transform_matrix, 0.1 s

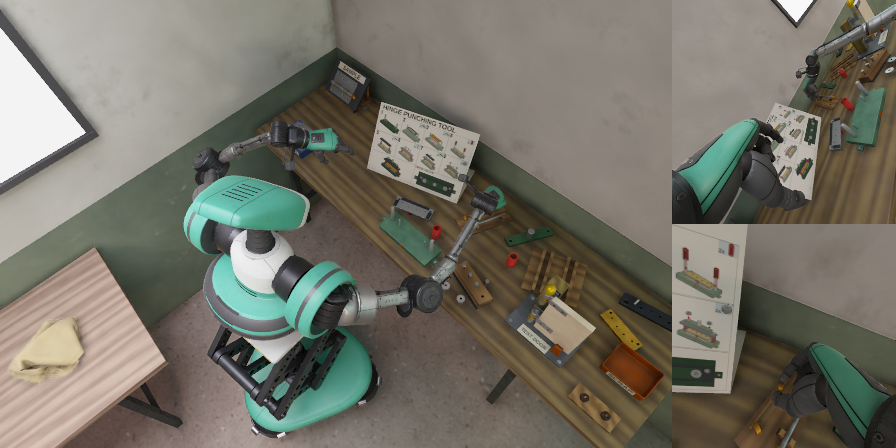R 732 -300 73, 7 32 -94, 98 -21 0, 5, tips 15 32 125, 16 61 125, 7 44 68, -10 41 61, -21 40 55. L 489 102 275, 36 -12 -93, -60 73 -33, 54, tips 15 1 124, 15 -93 125, 6 -44 74, -10 -40 66, -22 -39 59. Base. Camera -178 -625 1402, 35 42 -84, 64 -76 -11
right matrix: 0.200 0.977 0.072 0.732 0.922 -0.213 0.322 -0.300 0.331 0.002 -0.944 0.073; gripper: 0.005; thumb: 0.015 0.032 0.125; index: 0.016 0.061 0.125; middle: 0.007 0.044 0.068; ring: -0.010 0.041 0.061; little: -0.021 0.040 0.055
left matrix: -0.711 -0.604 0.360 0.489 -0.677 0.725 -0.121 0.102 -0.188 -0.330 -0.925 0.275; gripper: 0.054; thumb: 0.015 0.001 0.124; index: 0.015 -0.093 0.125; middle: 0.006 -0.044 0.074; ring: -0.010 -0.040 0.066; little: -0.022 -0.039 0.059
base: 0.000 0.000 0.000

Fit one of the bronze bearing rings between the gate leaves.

right matrix: 0.300 0.948 0.101 0.719 0.895 -0.317 0.313 -0.258 0.328 -0.004 -0.945 0.103; gripper: 0.000; thumb: 0.015 0.038 0.123; index: 0.016 0.055 0.124; ring: -0.010 0.040 0.061
left matrix: -0.711 -0.604 0.360 0.489 -0.678 0.725 -0.121 0.102 -0.188 -0.330 -0.925 0.275; thumb: 0.015 0.000 0.124; little: -0.021 -0.039 0.059
